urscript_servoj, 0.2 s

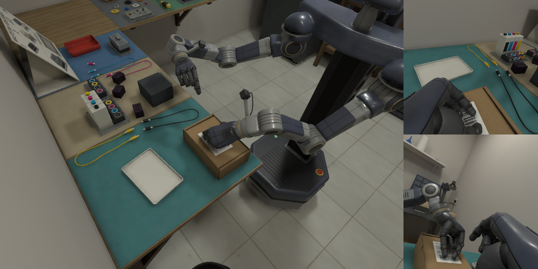R joints 46 70 -40 56 122 -86 -51, 581 -235 980, 9 74 -67, 40 59 70, 34, tips 15 14 125, 15 81 126, 6 44 74, -10 40 66, -21 39 60. L joints -20 60 3 66 25 -79 28, 627 -106 901, -10 -66 -74, -99 16 -1, 5, tips 16 -31 124, 16 -60 125, 7 -44 73, -10 -40 65, -22 -39 59. Torso joints 397. Base. Camera 985 298 1562, -39 -49 -78, -79 61 1
servoj([0.8091, 1.2265, -0.6904, 0.9731, 2.1313, -1.5019, -0.8985]) # right
rq_move(165) # right
set_thumb([0.015, 0.014, 0.125]) # right
set_index([0.015, 0.081, 0.126]) # right
set_middle([0.006, 0.044, 0.074]) # right
set_ring([-0.010, 0.040, 0.066]) # right
set_little([-0.021, 0.039, 0.060]) # right
servoj([-0.3426, 1.0492, 0.0500, 1.1606, 0.4314, -1.3798, 0.4952]) # left
rq_move(241) # left
set_thumb([0.016, -0.031, 0.124]) # left
set_index([0.016, -0.060, 0.125]) # left
set_middle([0.007, -0.044, 0.073]) # left
set_ring([-0.010, -0.040, 0.065]) # left
set_little([-0.022, -0.039, 0.059]) # left
set_torso([0.397])
set_base([0.000, 0.000, 0.0000])

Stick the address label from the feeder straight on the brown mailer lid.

servoj([0.8872, 1.2422, -0.6643, 1.0479, 2.1598, -1.5487, -0.8166]) # right
rq_move(150) # right
set_thumb([0.015, 0.009, 0.124]) # right
set_index([0.014, 0.084, 0.126]) # right
servoj([-0.3327, 1.0407, 0.0540, 1.1693, 0.4374, -1.3876, 0.4862]) # left
rq_move(239) # left
set_thumb([0.016, -0.032, 0.125]) # left
set_index([0.016, -0.062, 0.126]) # left
set_middle([0.006, -0.044, 0.072]) # left
set_little([-0.021, -0.039, 0.059]) # left
set_base([0.000, 0.000, -0.0003])
